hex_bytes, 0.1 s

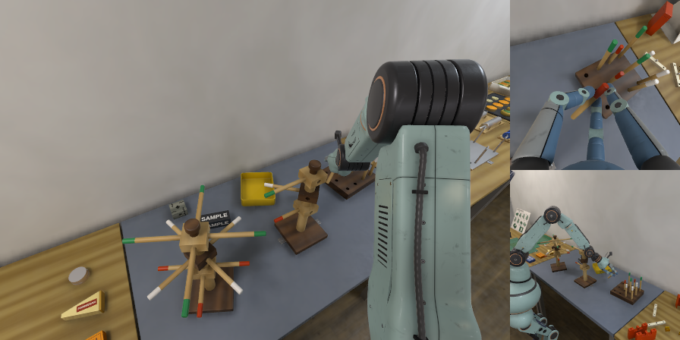R 305 580 672, 17 70 70, 92 14 -36, 17, tips 0 -9 146, 14 16 156, -15 12 156. Base. Head -29 42. Camera 730, 0 67 74, 100 0 0

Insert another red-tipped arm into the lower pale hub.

7B78287C07AE74586FFC3800800800800800800800800800800800800800800
